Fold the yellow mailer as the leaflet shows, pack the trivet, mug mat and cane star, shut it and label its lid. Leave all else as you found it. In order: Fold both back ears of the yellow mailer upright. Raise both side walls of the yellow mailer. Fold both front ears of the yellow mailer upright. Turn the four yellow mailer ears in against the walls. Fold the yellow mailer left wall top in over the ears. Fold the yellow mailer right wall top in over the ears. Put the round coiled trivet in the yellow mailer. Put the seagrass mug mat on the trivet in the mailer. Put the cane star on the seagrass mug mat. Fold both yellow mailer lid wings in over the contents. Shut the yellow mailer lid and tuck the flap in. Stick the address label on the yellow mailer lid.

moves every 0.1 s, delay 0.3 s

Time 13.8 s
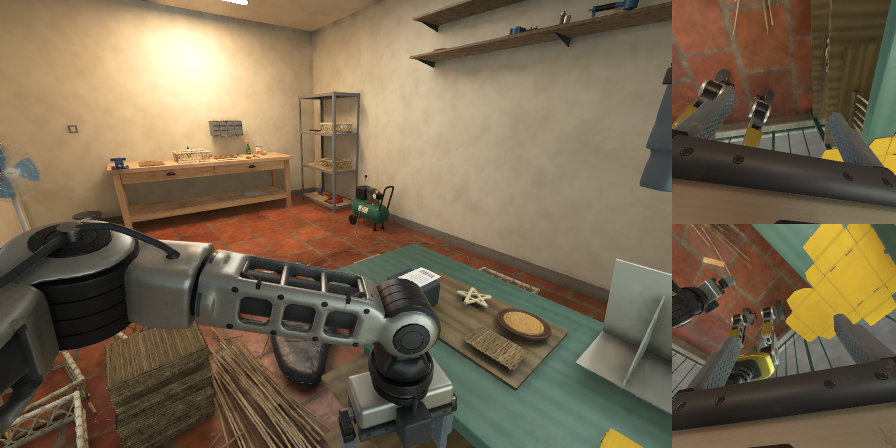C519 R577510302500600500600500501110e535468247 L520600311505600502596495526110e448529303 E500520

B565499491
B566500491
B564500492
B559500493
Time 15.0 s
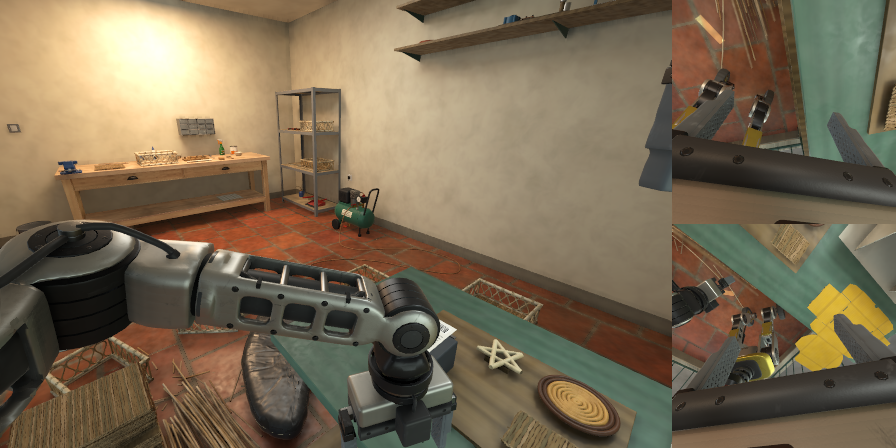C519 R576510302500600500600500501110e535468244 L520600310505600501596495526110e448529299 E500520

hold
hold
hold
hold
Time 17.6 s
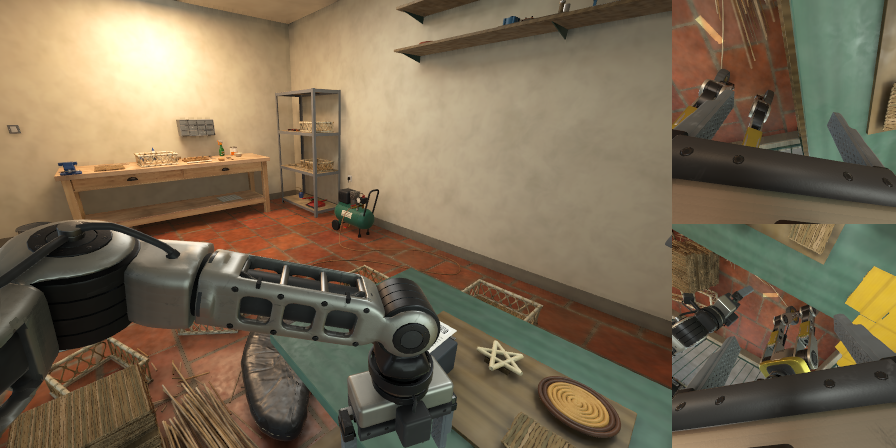C519 R588531299466594510590535474110e540477266 L520600310505600501596495526110e448529299 E500520

R519509497508512499500e505516521
R521507497509512497500e504518521
R523505497510511495500e504519521
R524502496511511492500e505521520
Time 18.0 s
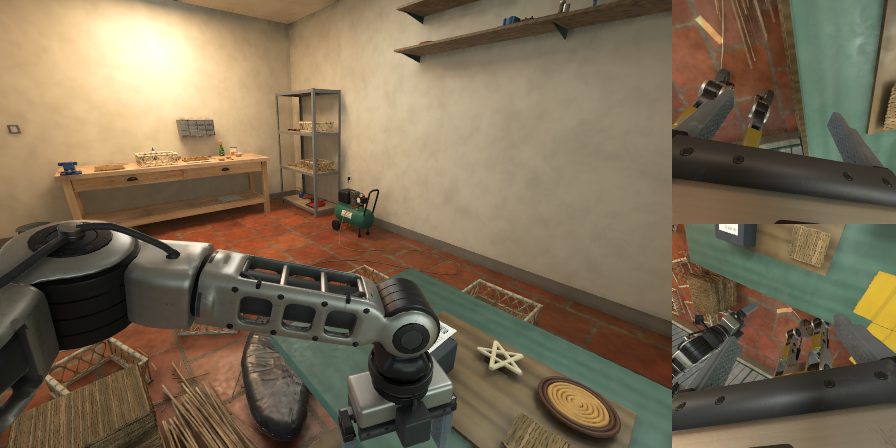C519 R594535299466591525584541464110e542483275 L520600310505600501596495526110e448529299 E500520

R526499494511511489500e504522520
R526496493511510486500e504524520
R527492493511509483500e504525519
R526487493511508480500e504528519
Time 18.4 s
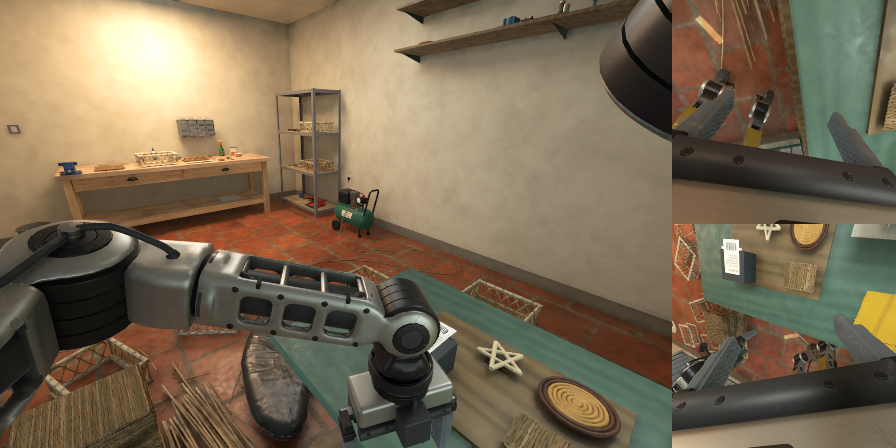C519 R604537297480588544581540456110e544491283 L520600310505600501596495526110e448529299 E500520

R524482492510507477500e504529518
R521477492509505474500e503530517
R518472492508503470500e504532515
R513468494507501467500e504535514
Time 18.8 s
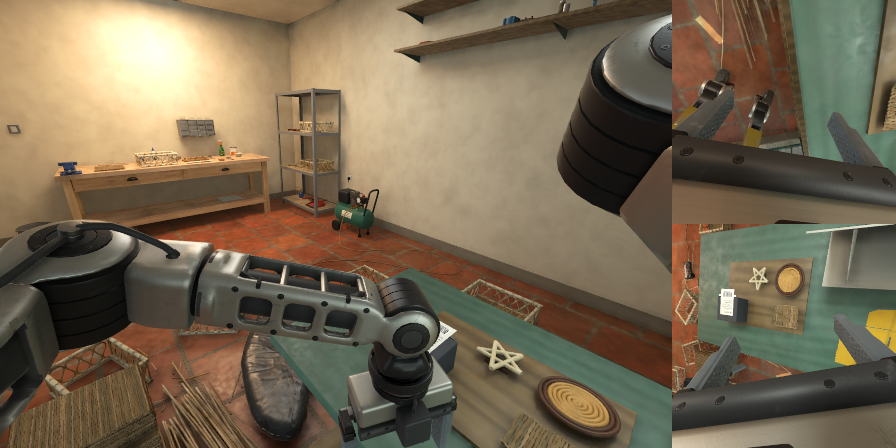C519 R616532294509581558583526451110e546503291 L520600310505600501596495526110e448529299 E500520

R506464495505499465500e504535512
R499460497503497463500e505536511
R492458498500496460500e505537509
R486457499496496457500e508538507
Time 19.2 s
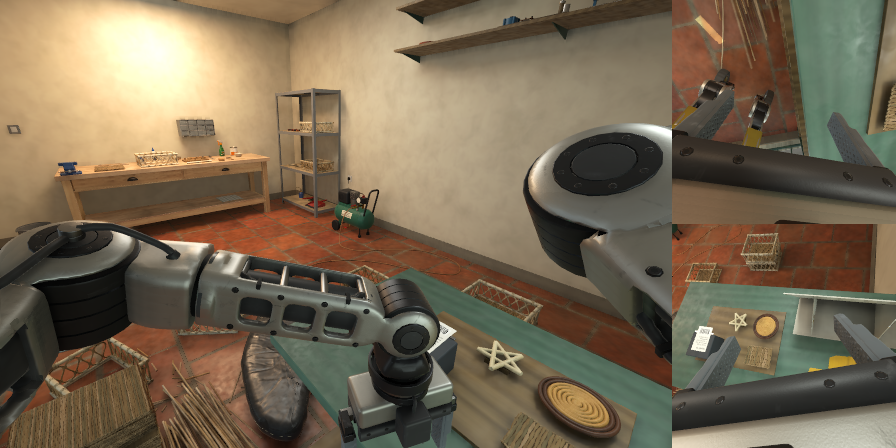C519 R622520291544561566586492449110e547517297 L520600310505600501596495526110e448529299 E500520

R482458498491497455500e512535504
R482459495485499454500e519532504
R483459492478504452500e526529502
R484459490471510450500e533525499
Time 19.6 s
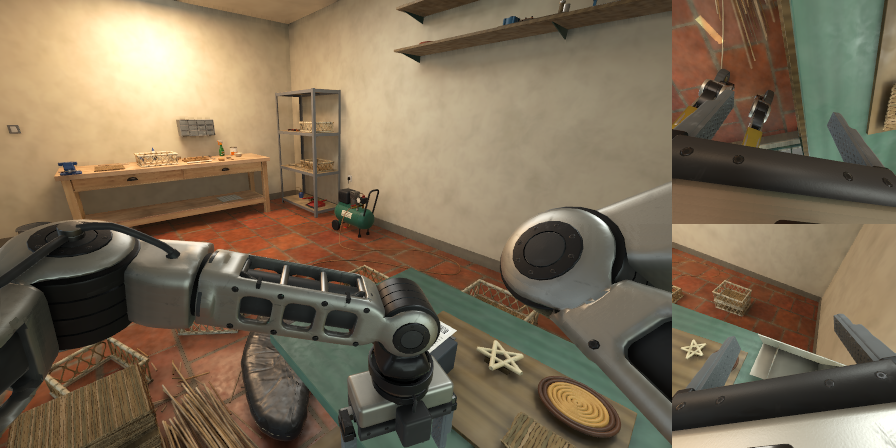C519 R618501290568527568568442455110e551533300 L520600310505600501596495526110e448529299 E500520

R484460488466517450500e538522496
R483462487462523451500e544519493
R481464490459528454500
R478468494458533456500
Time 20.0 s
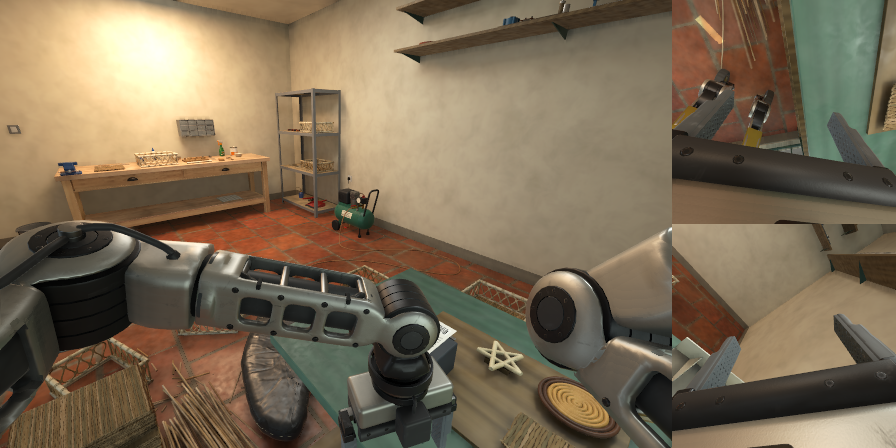C519 R610484286582495558506402483110e564543300 L520601310505600501596495526110e448529299 E500520

R474473500457536458500
R470479508455538460500e546512480
R467485516455541461500e545508476
R464492523456544460500e546507471
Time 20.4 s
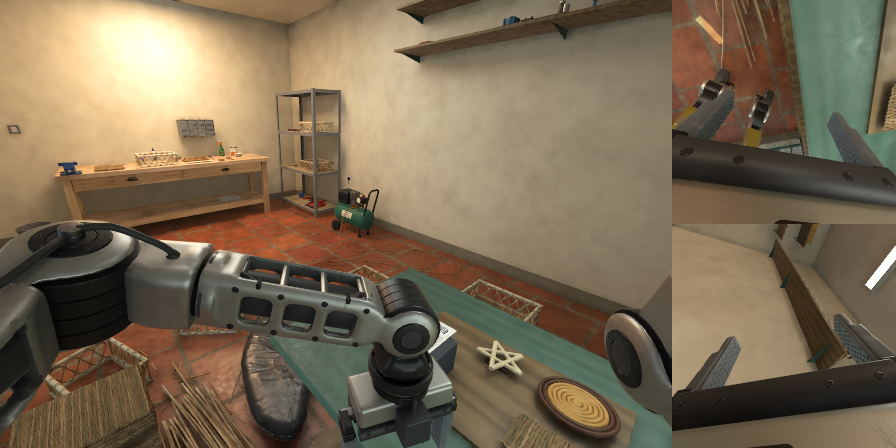C519 R601470283587463533451429550110e583550295 L520600310505600501596495526110e448529299 E500520

R462499529458547459500e545505467
R459502531464548456500e543502464
R454501529475544452500
R451497523487532452500
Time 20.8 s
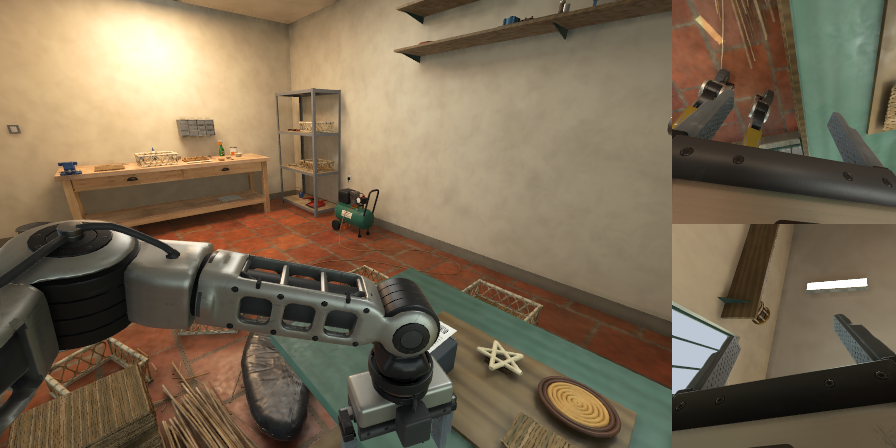C519 R586465291570431518481506598110e602552283 L520600310505600501596495526110e448529299 E500520

R451494516495518456500e523492473
R453494511499507461500e517492479
R455497509499502464500e513492483
R458502510497499466500e512491484
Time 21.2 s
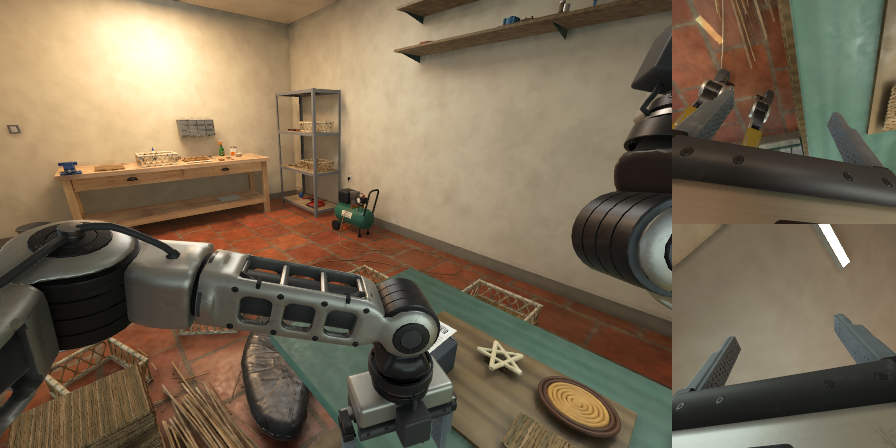C519 R566465302521404516549524584110e616551270 L520600310505600501596495526110e448529299 E500520

R461507513495499467500e510491486
R466512517492500468500e510492486
R474518521489502470500e509493486
R482523525486504472500e508493486
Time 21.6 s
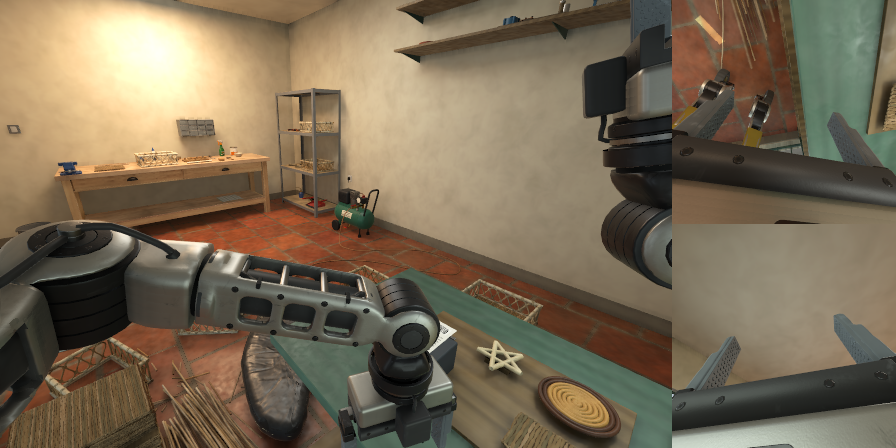C519 R547466307471406519558499582110e620547264 L520600310505600501596495526110e448529299 E500520

R490527529484507474500e507492487
R498531532482509476500e506492486
R507534534480511479500e506493487
R518534534479514481500e506493487
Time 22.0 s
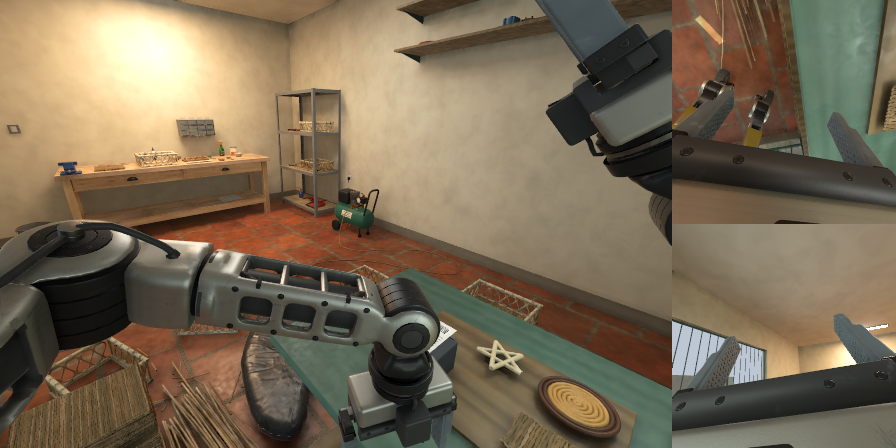C519 R537475317437431536558488581110e624545258 L520600310505600501596495526110e448529299 E500520

R527535533479516483500e506493486
R535535531479518485500e506494486
R542534528479520488500e505495487
R549533524478522490500e504495489
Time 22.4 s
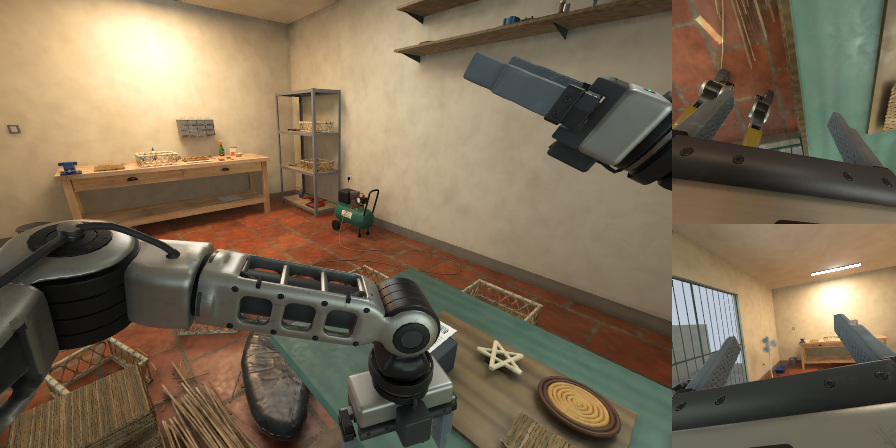C519 R541489332430467563569491572110e626542253 L520600310505600501596495526110e448529299 E500520

R553532519478523493500e503495490
R556532513478523495500
R557533507477523497500
R555535501476522499500
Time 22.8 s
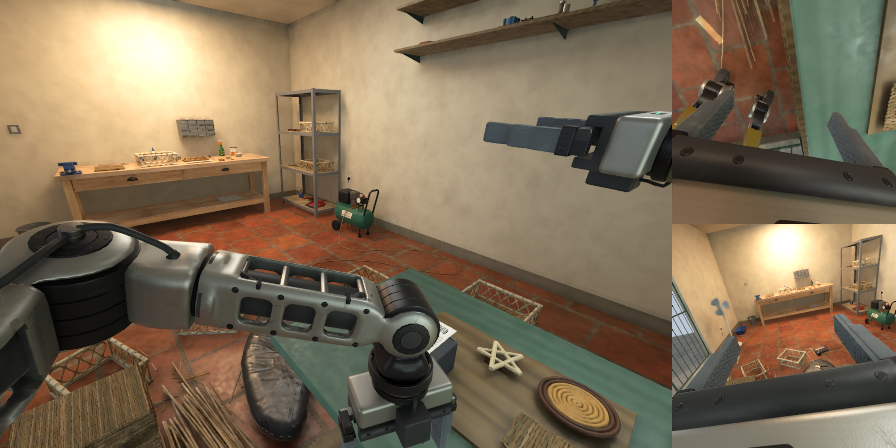C519 R560504343450501586586498550110e628539248 L520600310505600501596495526110e448529299 E500520

R550538496475521501500
R543544490473519504500e501495495 Le500501500
R533550484469515507500e501494497 Le500502500
R521551479467511509500e499495499
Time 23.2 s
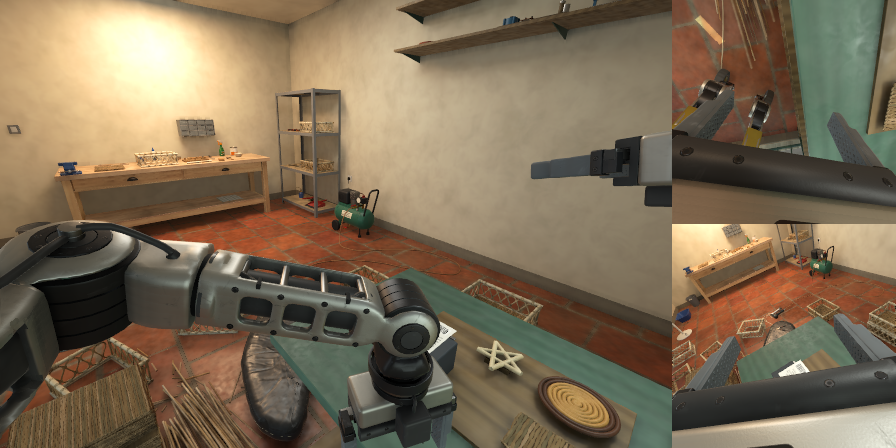C519 R584518346480534592598507519110e629538244 L520600310505600501596495526110e448529300 E500520

R510548476468507510500e499495503 Le500499499
R501541474471504510500e499495503
R497534473473502509500e498496503
R494528474475501509500e498495505
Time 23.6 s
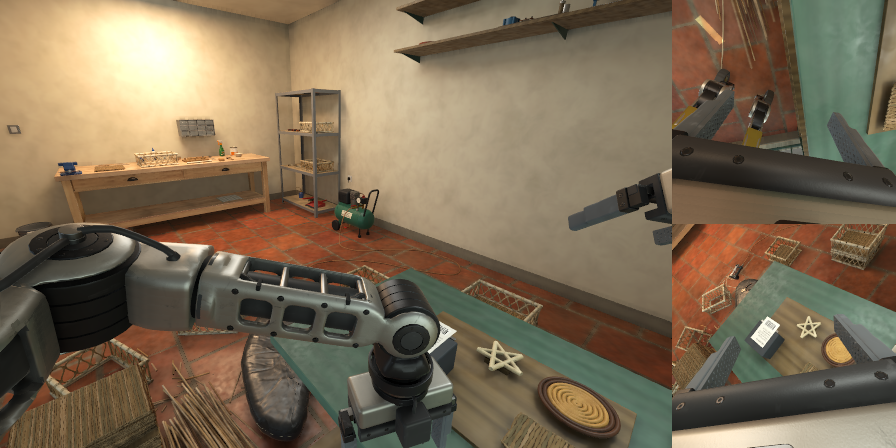C519 R596539338491570571598519493110e629536243 L520601310505600501596495526110e448530300 E500520

R494523474477500508500e498495504
R494517475479499507500e499496503
R495512477481497505500e498495505
R495509480483496504500e498495506
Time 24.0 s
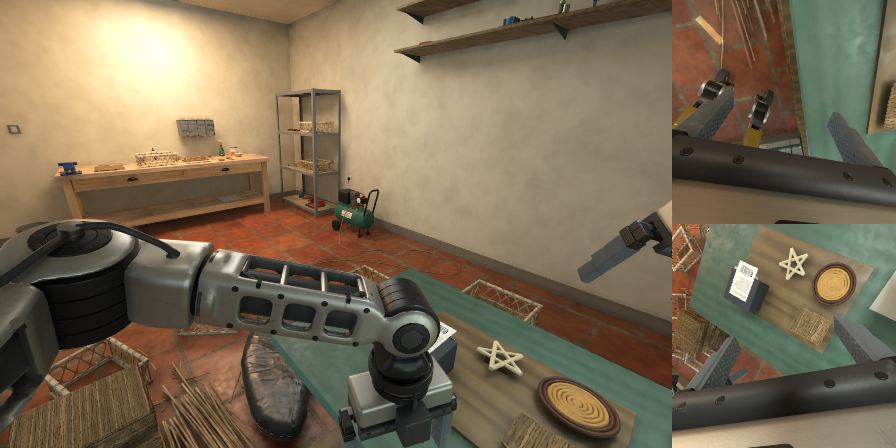C519 R595553327482590540594527481110e629533244 L520600310505600501596495526110e448529299 E500520

R496505484486494502500e497493508
R497501487489492501500e497492508
R498498492492490499500e496491510
R499497497495488497500e495489512
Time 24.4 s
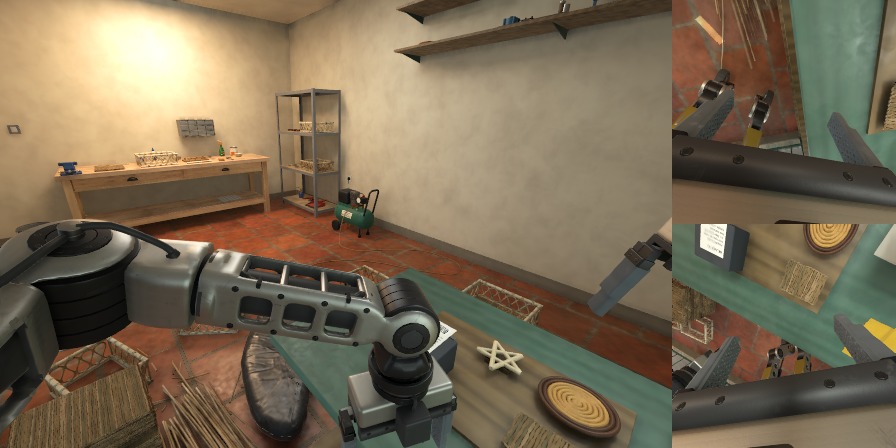C519 R593558317474596513593528477110e628531247 L520600310505600501596495526110e448529299 E500520

R500495501497486495500
R501493504499486494500e494489512
R502493506501487494500e494487510
R502493507502488494500
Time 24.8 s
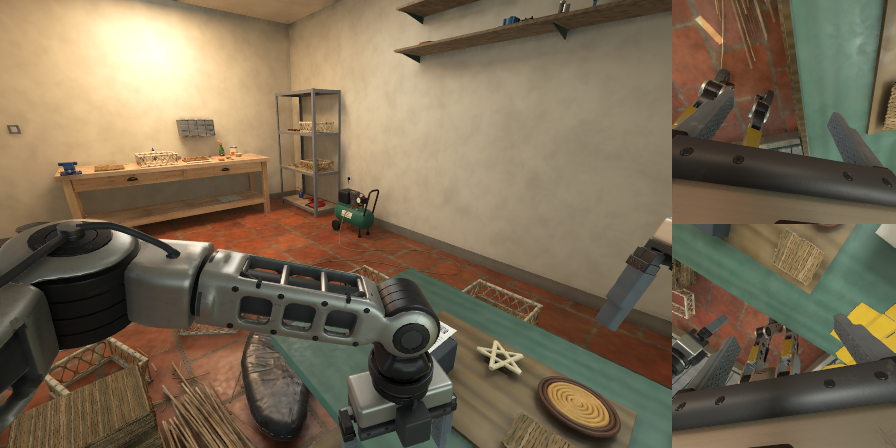C519 R592557315476597499597524490110e626527251 L520600310505600501596495526110e448529299 E500520

R502493506502489494500
R501494506502491495500
R501494506502492496500e496491504
R502494505502493496500
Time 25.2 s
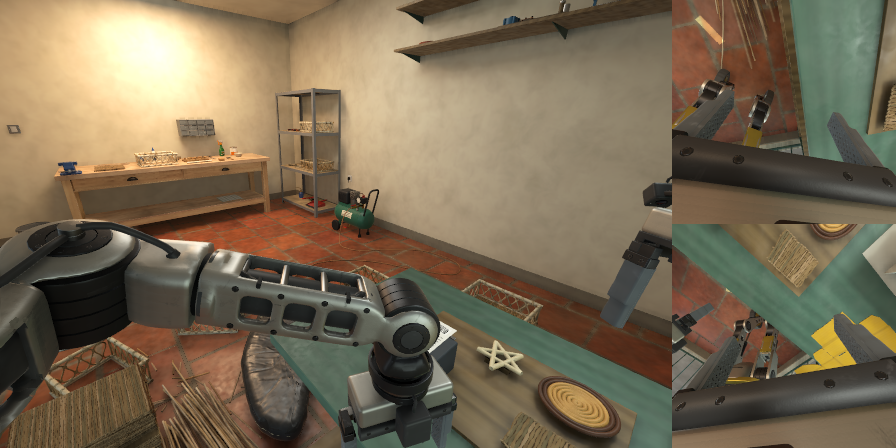C519 R593554317485599497598515509110e624523255 L520600310505600501596495526110e448529300 E500520

R501495504502494496500
R501497503501495497500
R501497502500496498500
R501497502500497498500
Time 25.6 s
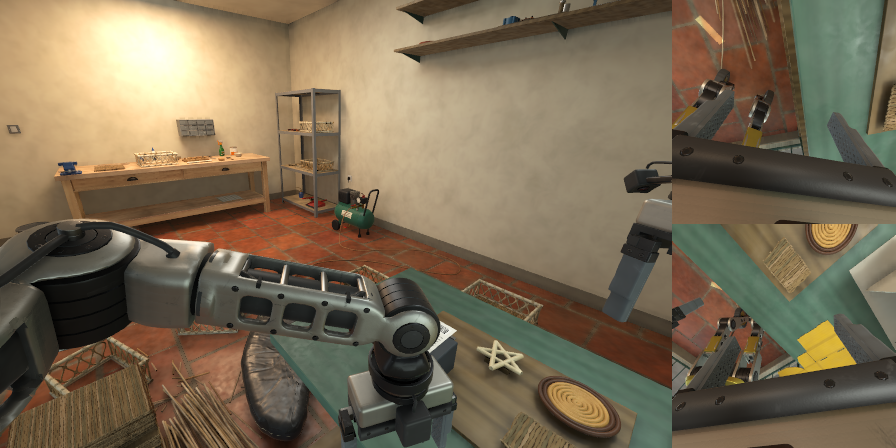C519 R594551319492600498597508521110e622520257 L520600310505600501596495526110e448529299 E500520

hold
hold
hold
B499500498
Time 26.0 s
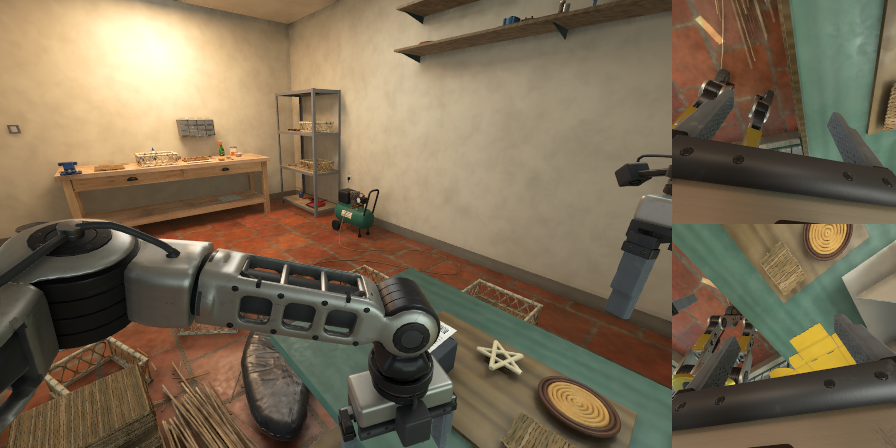C519 R594550320495600498596505526110e622519258 L520600310505600501596495526110e448529299 E500520

B499500489
B499500475
R501500499 B499500461
B498500450
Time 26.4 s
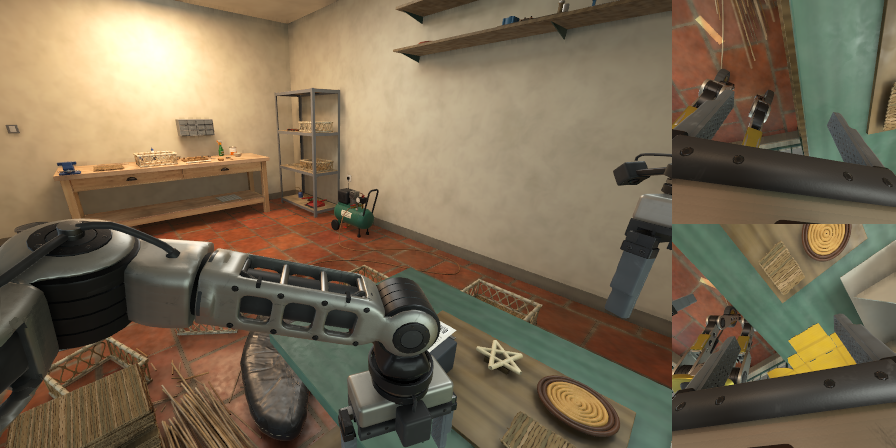C519 R594550320495600498596505526110e622519258 L520600310505600501596495526110e448529299 E500520

R501500499 L501500499 B497500440
R501500499 B497500432
B497500427
L501500500 B496500424
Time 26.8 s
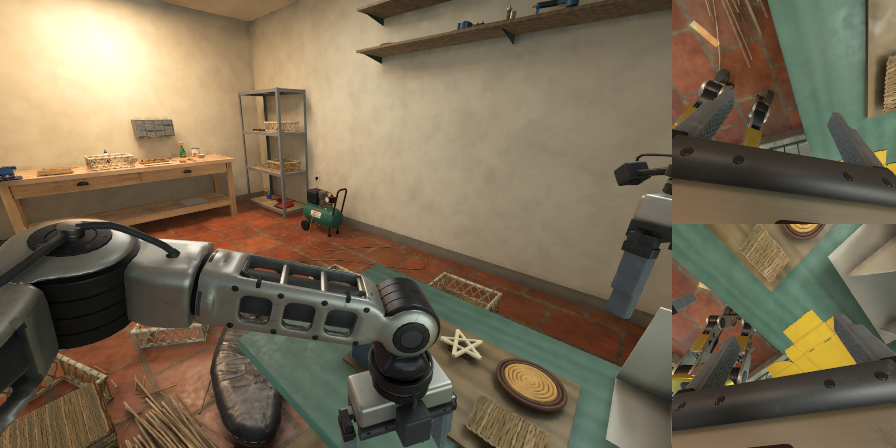C519 R594550320495600498596505526110e622519258 L520600310505600501596495526110e448529299 E500520

B496500424
B497501427
B497501433
B497500441
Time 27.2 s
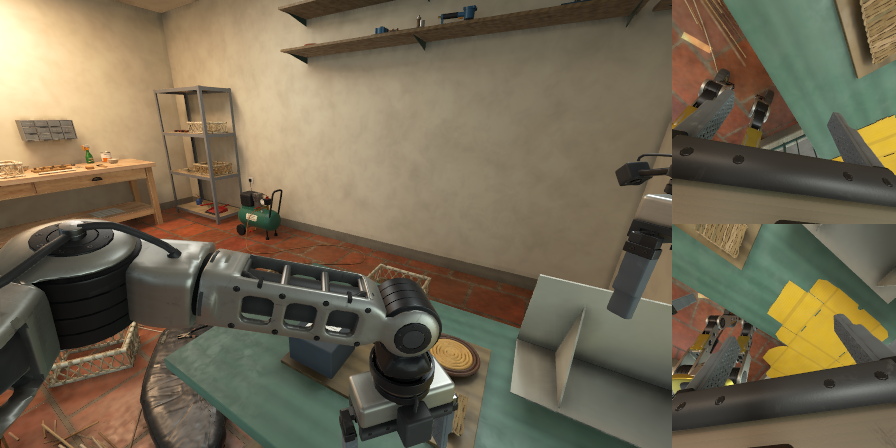C519 R594550320495600498596505526110e622519258 L521600310505600501596495526110e448529299 E500520

B498500451
R500500500 B499500462
L499500501 B499500475
R498500501 L498500501 B499500488
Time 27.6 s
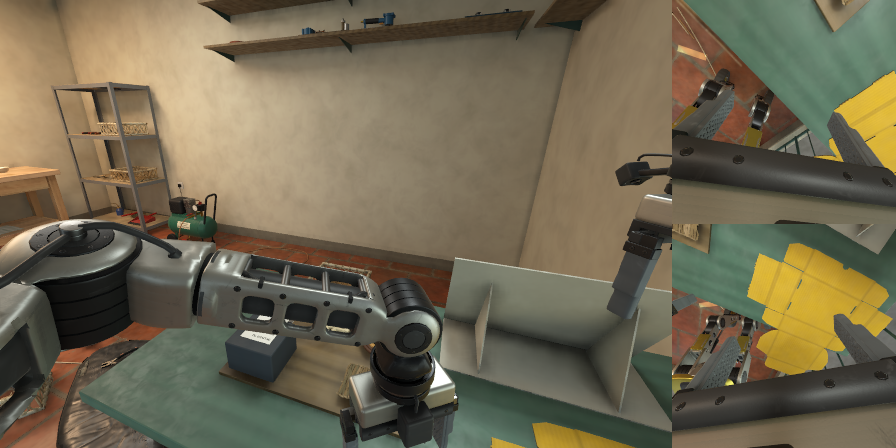C519 R594550320495600499596505526110e622519258 L521600310505600501596495526110e448529300 E500520

R499500501 B500500492
B501500484
B502500470
B503500456
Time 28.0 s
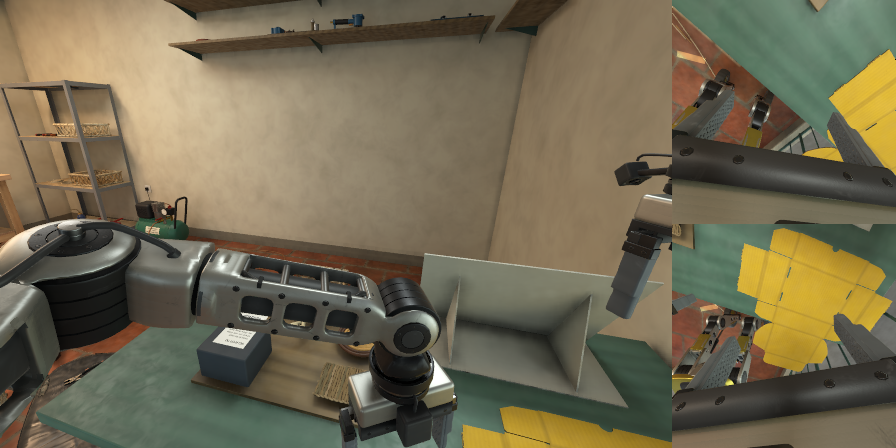C519 R594550320495600498596505526110e622519258 L520600310505600501596495526110e448529300 E500520

R501500499 L501500499 B503500444
R501500499 L501500500 B504500435
B504500429
B504499426
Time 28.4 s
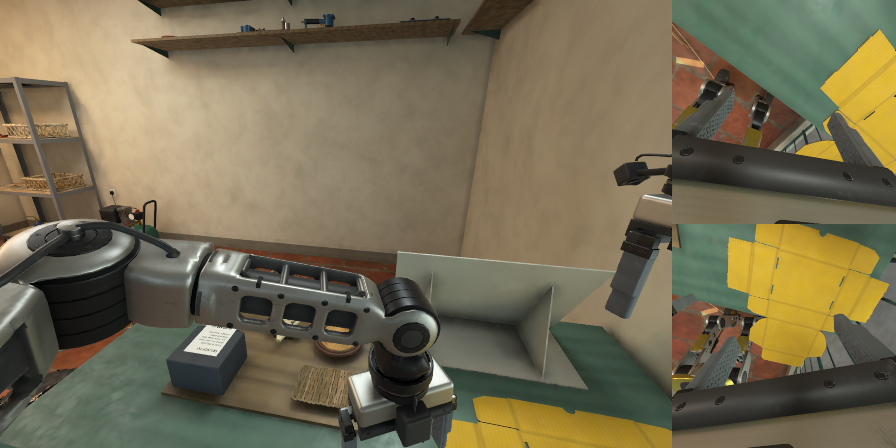C519 R594550320495600498596505526110e622519258 L521600310505600501596495526110e448529299 E500520

B504499424
B504500425
B504500429
B504500436
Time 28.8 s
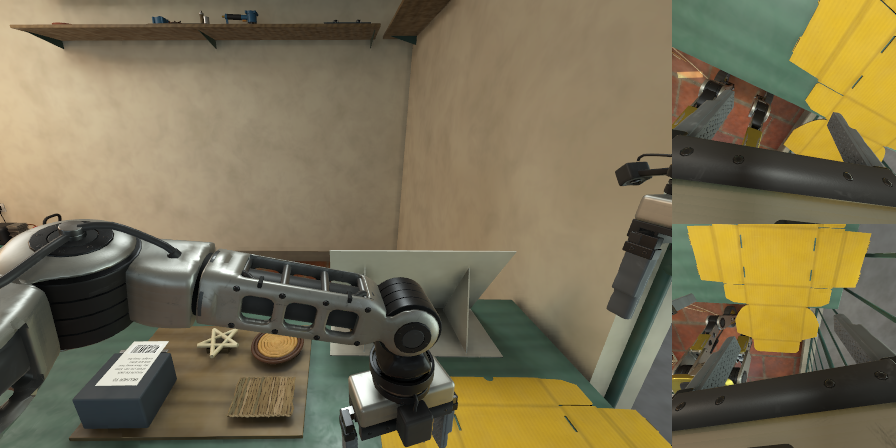C519 R594550320495600498596505526110e622519258 L521600310505600501596495526110e448529299 E500520

L500500500 B503500444
B502500454
B502500466
L499500500 B501500480
